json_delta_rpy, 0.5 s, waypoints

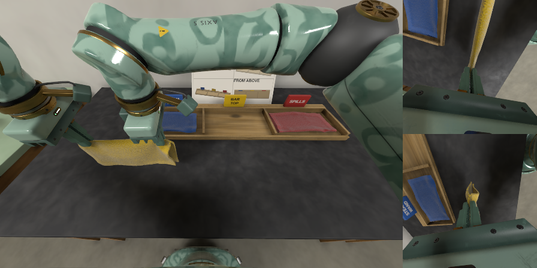R 395 106 181, 12 0 -99, -99 -4 -12, 4. L 391 295 181, 15 0 -99, -99 -3 -15, 4. Base. Head 0 49. Camera 179 1 448, 66 0 -75, 0 -100 0

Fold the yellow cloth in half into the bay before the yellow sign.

{"right": {"position": {"x": 30.0, "y": -46.1, "z": -1.1}, "rotation": {"roll": 0.0, "pitch": -2.7, "yaw": 0.0}, "grip": 0.00}, "left": {"position": {"x": 30.0, "y": -45.6, "z": 0.8}, "rotation": {"roll": 0.0, "pitch": -2.5, "yaw": 0.0}, "grip": 0.00}, "base": {"forward": -0.2, "left": 0.0, "turn_left": 0.0}}
